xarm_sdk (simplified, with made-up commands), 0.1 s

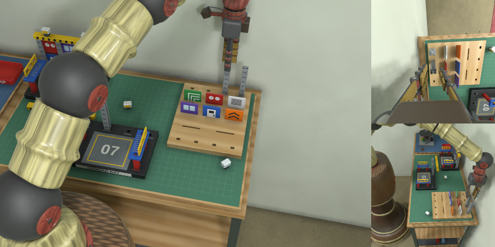R 758 -308 176, 0 0 -100, -100 4 0, 32. Base. Camera -283 -338 1094, 64 10 -76, 16 -99 1
arm.set_servo_cartesian([758.2, -308.4, 175.9, 179.9, 0.0, -92.5])
arm.set_gripper_position(205)
base.move(0.0, 0.0, 0.0)

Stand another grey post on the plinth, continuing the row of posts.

arm.set_servo_cartesian([758.7, -308.5, 141.5, 180.0, 0.0, -92.6])
base.move(0.1, 0.0, 0.0)
